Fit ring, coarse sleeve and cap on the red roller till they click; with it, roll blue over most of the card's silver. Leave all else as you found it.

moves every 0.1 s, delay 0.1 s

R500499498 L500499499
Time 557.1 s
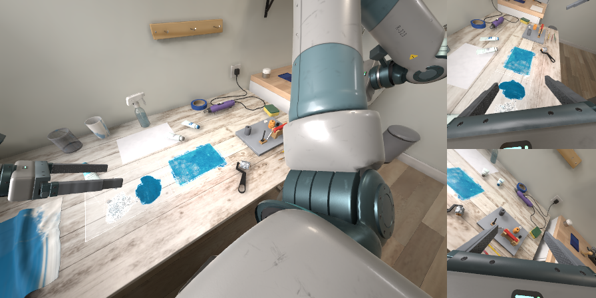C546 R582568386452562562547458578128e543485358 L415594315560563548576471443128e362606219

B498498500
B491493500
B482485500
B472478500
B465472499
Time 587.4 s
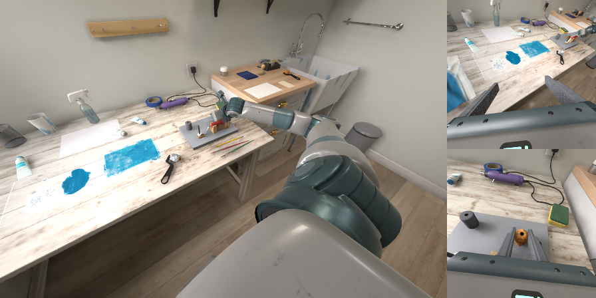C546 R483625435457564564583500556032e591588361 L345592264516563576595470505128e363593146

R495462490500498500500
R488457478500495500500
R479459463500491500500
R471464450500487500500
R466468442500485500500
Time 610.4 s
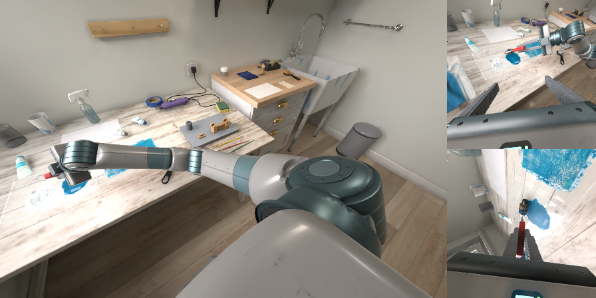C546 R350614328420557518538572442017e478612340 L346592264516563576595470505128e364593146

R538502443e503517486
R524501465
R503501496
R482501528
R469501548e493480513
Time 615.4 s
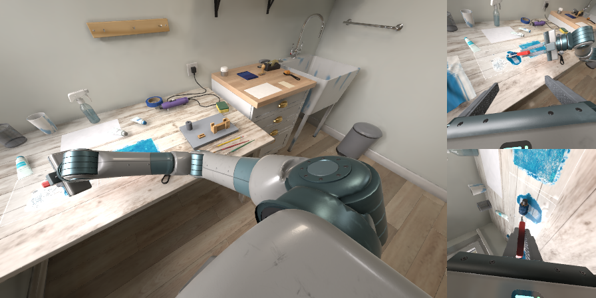C546 R356614319420557518538572442017e479614339 L346592264516563576595470505128e364593146

R520481473
R517473492
R523474508
R525482513
R519490510
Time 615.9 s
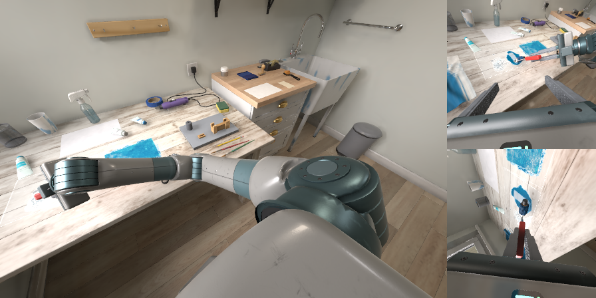C546 R365608312421558517539571441017e479614340 L346592265516563576595470505128e364593147

hold
hold
hold
hold
hold
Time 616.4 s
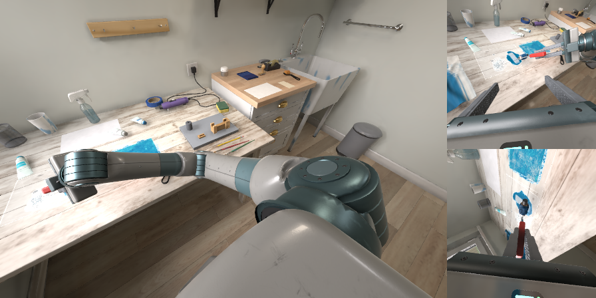C546 R368606313421558517539571441017e480614341 L346592264516563576595470505128e364593146

hold
hold
R502499501
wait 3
R503499501
R511500506e509500508
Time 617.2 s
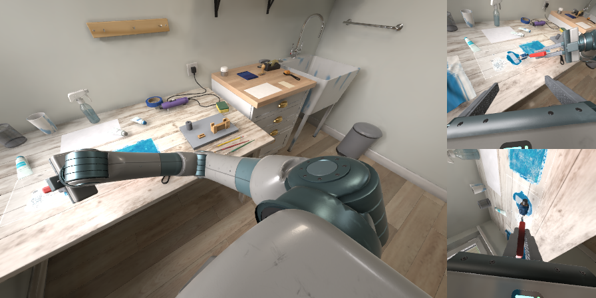C546 R368606314421558517539571441017e481614341 L346592264516563576595470505128e364593146

R522502513e520503514
R536504521e534506521
R546506528e545509524
R549508530e550509524
R546510528e550509521
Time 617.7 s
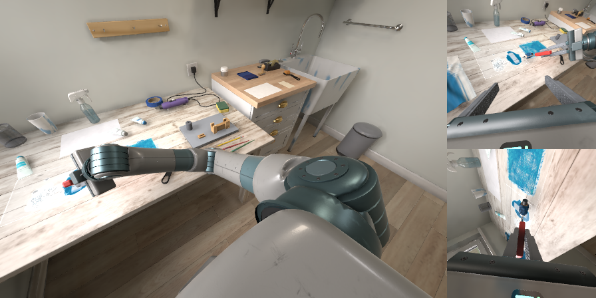C546 R381608321420558517539571441017e494616348 L346592264516563576595470505128e364593146

R534515520e541510513
R520519514
R503516517
R488509527
R476503541e500488510
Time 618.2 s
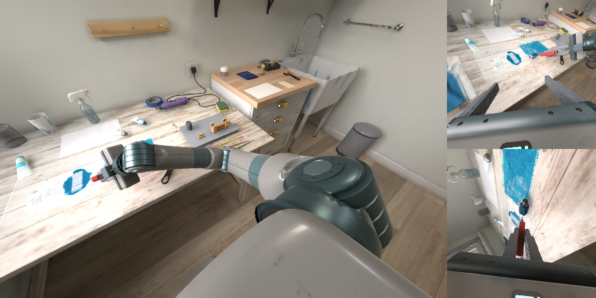C546 R388614329420558517539571441017e505619352 L345592264516563576595470505128e364593146

R467502553e495482513
R462501560e490478514
R461501562e486477512
R465501556e484479509
R472500545e485482506
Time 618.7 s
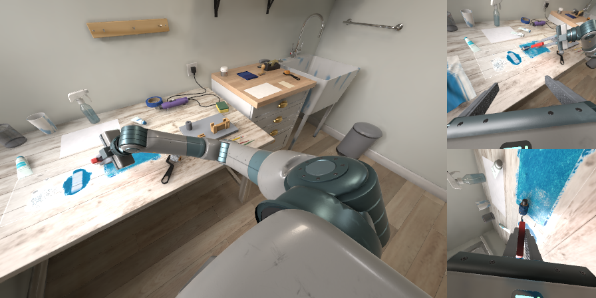C546 R373614351420557517539571442017e503612357 L345592264516563576595470505128e364593146

R489501519
R507501492
R524501466
R535501449e511517492
R541501440e511518491
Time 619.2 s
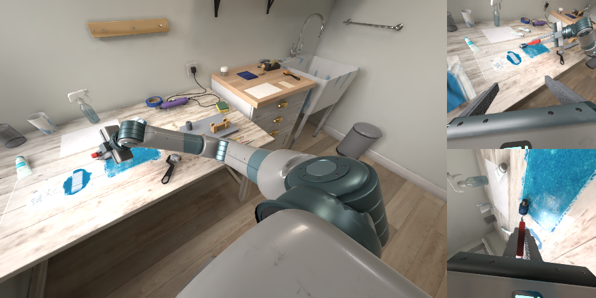C546 R375614349420557518538572442017e503613356 L346592264516563576595470505128e364593146

R542501438e509519489
R538501443e506518488
R531501454e502514489
R514501480e500505496
R496501507e498496503
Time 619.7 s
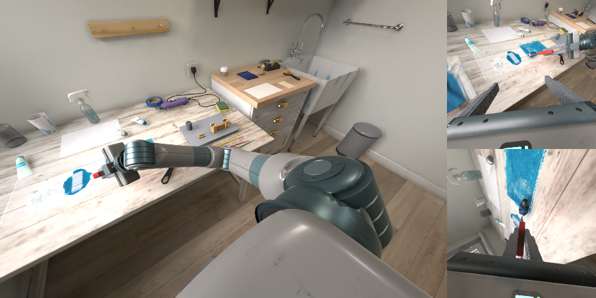C546 R388614329420557518538572442017e506620352 L345592264516563576595470505128e364593146

R478501533e495487509
R467501550e492482512
R462501559e489479512
R460500562e486477511
R464500557e484478509
